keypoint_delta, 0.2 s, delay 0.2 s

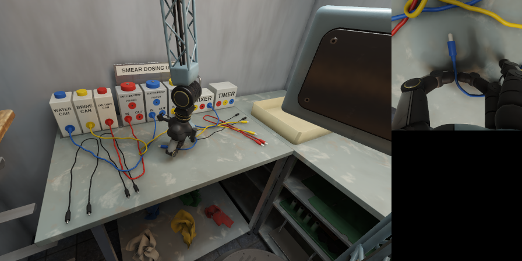R -47 518 600, -12 99 11, 40 -5 92, 2, tips 0 -16 157, 30 101 173, 0 10 160, -30 102 173. Camera 1332, 4 56 83, 100 -7 0

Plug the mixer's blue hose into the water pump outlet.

R502503503490499478505499513t500493501i500523484m500511500r500528479
